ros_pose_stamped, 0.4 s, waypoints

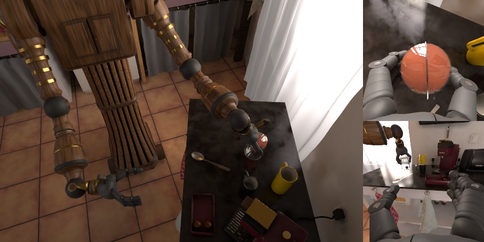R 662 16 1001, 28 96 -1, 96 -28 6, 106, tips 0 -63 145, 23 61 147, 0 61 147, -23 61 147. L 627 551 961, 8 50 -86, 99 -12 2, 75, tips 0 50 145, 23 -39 147, 0 -43 147, -23 -39 146. Camera 1067 69 1870, -58 18 -79, 32 95 -2
right_pose: {position: {x: 0.6623, y: 0.0163, z: 1.0009}, orientation: {x: -0.554, y: -0.443, z: -0.577, w: 0.406}}
right_gripper: {position: 0.1058}
right_thumb: {thumb_x: 0.0000, thumb_y: -0.0629, thumb_z: 0.1450}
right_index: {index_x: 0.0230, index_y: 0.0606, index_z: 0.1468}
right_middle: {middle_x: 0.0000, middle_y: 0.0606, middle_z: 0.1469}
right_ring: {ring_x: -0.0230, ring_y: 0.0612, ring_z: 0.1467}
left_pose: {position: {x: 0.6271, y: 0.5512, z: 0.9611}, orientation: {x: -0.720, y: -0.643, z: -0.201, w: 0.167}}
left_gripper: {position: 0.0754}
left_thumb: {thumb_x: 0.0000, thumb_y: 0.0500, thumb_z: 0.1448}
left_index: {index_x: 0.0230, index_y: -0.0385, index_z: 0.1466}
left_middle: {middle_x: 0.0000, middle_y: -0.0431, middle_z: 0.1467}
left_ring: {ring_x: -0.0230, ring_y: -0.0391, ring_z: 0.1465}

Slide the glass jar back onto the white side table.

right_pose: {position: {x: 0.6628, y: 0.0161, z: 1.0009}, orientation: {x: -0.551, y: -0.442, z: -0.577, w: 0.410}}
right_gripper: {position: 0.1066}
right_thumb: {thumb_x: 0.0000, thumb_y: -0.0639, thumb_z: 0.1448}
right_index: {index_x: 0.0230, index_y: 0.0610, index_z: 0.1467}
right_middle: {middle_x: 0.0000, middle_y: 0.0610, middle_z: 0.1468}
right_ring: {ring_x: -0.0230, ring_y: 0.0614, ring_z: 0.1466}
left_pose: {position: {x: 0.6266, y: 0.5496, z: 0.9593}, orientation: {x: -0.725, y: -0.638, z: -0.203, w: 0.164}}
left_gripper: {position: 0.0819}
left_thumb: {thumb_x: 0.0000, thumb_y: 0.0541, thumb_z: 0.1446}
left_index: {index_x: 0.0230, index_y: -0.0426, index_z: 0.1467}
left_middle: {middle_x: 0.0000, middle_y: -0.0474, middle_z: 0.1469}
left_ring: {ring_x: -0.0230, ring_y: -0.0433, ring_z: 0.1467}
